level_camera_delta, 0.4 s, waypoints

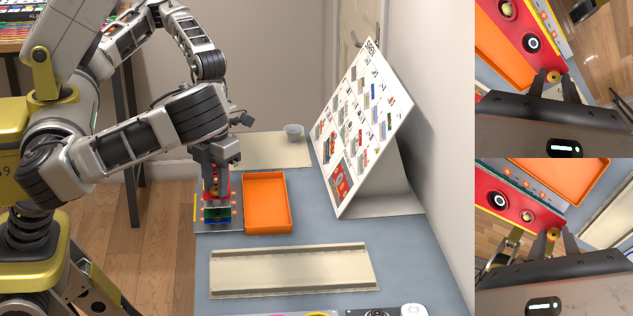R -83 813 1400, 0 100 0, 72 0 -69, 32. L -87 813 1571, 0 100 0, -72 0 69, 32. Base. Camera 912, -2 47 88, 100 5 0

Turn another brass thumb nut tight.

R500500500500462500490 L500500500500462500489 B500500500
